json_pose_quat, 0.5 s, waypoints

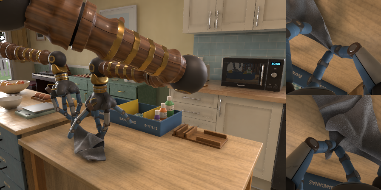R 495 -10 75, 0 0 -100, 30 95 0, 3, tips 0 -6 176, 138 0 162, 0 16 178, -139 0 161. L 471 190 108, 0 -25 -97, -93 35 -9, 1, tips 0 5 176, 75 0 179, -1 -15 178, -139 0 161. Base. Camera -70 -678 437, 77 60 -23, 61 -79 0
{"right": {"position": [0.495, -0.010, 0.075], "rotation": [0.000, -0.152, -0.988, 0.001], "gripper": 0.003, "thumb": [0.000, -0.006, 0.176], "index": [0.138, 0.000, 0.162], "middle": [0.000, 0.016, 0.178], "ring": [-0.139, 0.000, 0.161]}, "left": {"position": [0.471, 0.190, 0.108], "rotation": [0.070, 0.562, -0.818, 0.104], "gripper": 0.001, "thumb": [0.000, 0.005, 0.176], "index": [0.075, 0.000, 0.179], "middle": [-0.001, -0.015, 0.178], "ring": [-0.139, 0.000, 0.161]}, "base": [0.000, 0.000, 0.000]}

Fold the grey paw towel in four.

{"right": {"position": [0.516, -0.044, 0.135], "rotation": [-0.001, -0.203, -0.979, 0.002], "gripper": 0.000, "thumb": [0.000, 0.005, 0.169], "middle": [0.000, 0.004, 0.172], "ring": [-0.139, 0.000, 0.162]}, "left": {"position": [0.497, 0.162, 0.153], "rotation": [0.049, 0.523, -0.847, 0.077], "gripper": 0.000, "thumb": [0.000, -0.005, 0.169], "index": [0.074, 0.000, 0.179], "middle": [0.000, -0.002, 0.170]}, "base": [0.000, 0.001, 0.000]}
